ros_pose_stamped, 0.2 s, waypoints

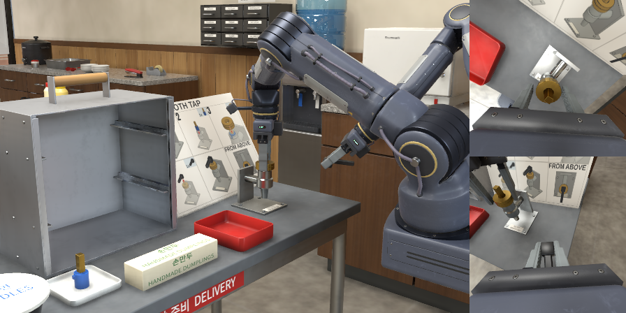R 481 -125 109, 67 31 -68, 42 -91 0, 23. L 567 39 123, 0 0 -100, 52 -86 0, 58. Base. Camera -308 1131 486, 65 -72 -24, -74 -67 0
right_pose: {position: {x: 0.4807, y: -0.1249, z: 0.1086}, orientation: {x: -0.895, y: -0.195, z: -0.392, w: 0.087}}
right_gripper: {position: 0.0235}
left_pose: {position: {x: 0.5673, y: 0.0395, z: 0.1234}, orientation: {x: -0.963, y: -0.269, z: 0.002, w: 0.000}}
left_gripper: {position: 0.0580}
base: {forward: 0.0000, left: 0.0000, turn_left: 0.000}

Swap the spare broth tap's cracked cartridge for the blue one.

right_pose: {position: {x: 0.4805, y: -0.1251, z: 0.1085}, orientation: {x: -0.894, y: -0.201, z: -0.390, w: 0.087}}
right_gripper: {position: 0.0000}
left_pose: {position: {x: 0.5678, y: 0.0394, z: 0.1232}, orientation: {x: -0.998, y: 0.062, z: 0.003, w: 0.001}}
left_gripper: {position: 0.0180}
base: {forward: 0.0003, left: -0.0005, turn_left: 0.000}
